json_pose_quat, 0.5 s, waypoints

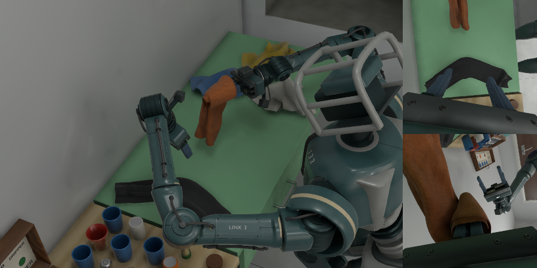R 454 -93 1022, 54 84 1, -83 53 16, 4. L 479 114 995, -1 -35 -94, -95 30 -10, 70. Base. Camera -221 1115 2174, 38 -62 -68, -89 -46 -8
{"right": {"position": [0.454, -0.093, 1.022], "rotation": [0.593, -0.287, 0.643, 0.391], "gripper": 0.004}, "left": {"position": [0.479, 0.114, 0.995], "rotation": [0.108, 0.574, -0.800, 0.139], "gripper": 0.070}, "base": [0.000, 0.000, 0.000]}

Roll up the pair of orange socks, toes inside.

{"right": {"position": [0.455, -0.093, 1.024], "rotation": [0.680, -0.381, 0.557, 0.287], "gripper": 0.000}, "base": [0.001, 0.000, 0.000]}
